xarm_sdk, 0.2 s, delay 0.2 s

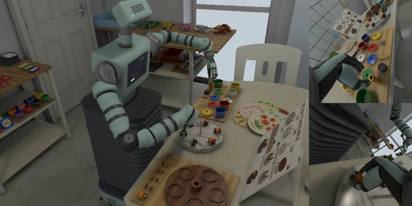R 388 -58 791, 0 0 -100, -49 87 0, 12, tips 13 22 104, 13 55 105, 5 37 53. L 358 451 860, 0 0 -100, -79 62 0, 32, tips 13 -18 104, 20 -62 105, 5 -62 105. Base. Camera 819 -1021 1637, -44 72 -53, 87 48 -7
right.set_servo_cartesian([388.4, -57.9, 791.3, 179.8, -0.2, -150.9])
right.set_gripper_position(124)
right.move_thumb(12.7, 21.9, 104.1)
right.move_index(12.9, 55.2, 105.3)
right.move_middle(5.5, 37.4, 53.0)
left.set_servo_cartesian([358.5, 451.3, 860.4, 179.9, -0.1, -128.0])
left.set_gripper_position(334)
left.move_thumb(12.8, -17.5, 104.1)
left.move_index(19.9, -61.7, 105.0)
left.move_middle(5.5, -61.9, 105.3)
base.move(0.0, 0.0, 0.0)

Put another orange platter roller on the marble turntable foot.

right.set_servo_cartesian([388.4, -57.8, 794.3, 180.3, 0.0, -152.1])
right.set_gripper_position(170)
right.move_thumb(12.6, 18.8, 104.1)
right.move_index(12.5, 58.4, 105.3)
right.move_middle(5.5, 37.4, 54.0)
left.set_servo_cartesian([358.5, 451.1, 860.5, 179.9, -0.1, -128.0])
left.set_gripper_position(337)
left.move_thumb(12.9, -17.6, 104.2)
left.move_index(19.9, -61.1, 104.9)
left.move_middle(5.5, -62.1, 105.4)
base.move(-0.1, 0.1, 0.0)
